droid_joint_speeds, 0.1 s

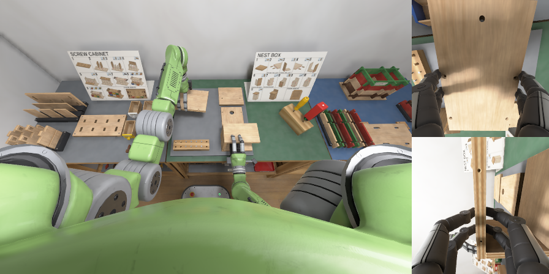R joints -42 -46 4 113 57 53 103, 383 -153 145, 100 0 -1, -1 -1 -100, 8, tips 18 -11 145, 18 12 145, -18 12 146, -18 -11 146. L joints -8 22 56 23 136 125 -43, 622 116 167, 1 -1 -100, 99 -13 1, 126, tips 19 74 146, 18 -75 145, -18 -75 145, -18 74 146. Torso joints 802. Base. Head 0 65. Camera 93 -1 786, 42 0 -91, 0 -100 0

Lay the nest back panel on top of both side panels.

[0.38, -0.13, 0.03, 0.53, 0.78, -0.88, -0.71, 1.00, 0.000, 0.000, 0.000, 0.000, 0.000, 0.000, 0.000, 0.000, 0.000, 0.000, 0.000, 0.000, 0.31, -0.15, 0.55, -0.29, -0.16, 0.20, -1.26, 0.06, 0.000, 0.000, 0.000, 0.000, 0.000, 0.000, 0.000, 0.000, 0.000, 0.000, 0.000, 0.000, 0.023, 0.000, 0.000, 0.00, 0.00, 0.00]
